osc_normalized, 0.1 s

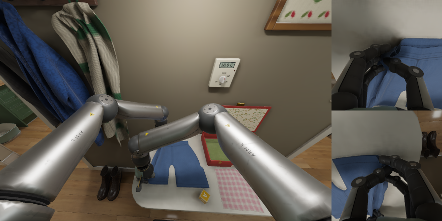R 371 122 34, 1 1 -100, 0 100 1, 0, tips 0 0 139, 23 -5 140, 0 15 148, -23 -1 142. L 596 55 23, 0 0 -100, 0 -100 0, 0, tips 0 1 139, 23 -2 143, 0 -16 147, -23 -5 144. Base. Camera 142 5 712, 77 4 -64, 5 -100 0

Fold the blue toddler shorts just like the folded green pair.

[-0.001, -0.029, 0.045, 0.009, 0.000, 0.000, 1.00, 0.000, 0.000, 0.000, 0.000, 0.000, 0.000, 0.000, 0.000, 0.000, 0.000, 0.000, 0.000, -0.003, -0.016, 0.024, 0.001, -0.005, 0.000, 1.00, 0.000, -0.008, -0.002, 0.000, 0.000, 0.000, 0.000, 0.000, 0.000, 0.000, 0.000, 0.000, 0.000, 0.000, 0.000]
